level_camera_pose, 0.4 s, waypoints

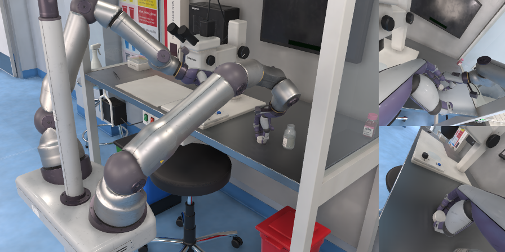R 275 682 1315, -1 100 -1, -21 0 98, 25, tips 17 29 137, 24 71 138, 6 70 137, -11 30 85. L 117 502 1300, 65 49 -58, -59 -16 -79, 60, tips 17 -13 137, 26 -89 138, 5 -90 138, -15 -90 134. Camera 1528, 0 44 90, 100 -1 0
R569670579499600499479500598025t500500500i500500500m500500500r500500500 L529626575565549442441484421060t500500500i500500500m500500500r500500500

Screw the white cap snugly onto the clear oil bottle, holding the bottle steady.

R569662579499600499479500598010t502527491i499485495m500487495r500498492 Lt500501500
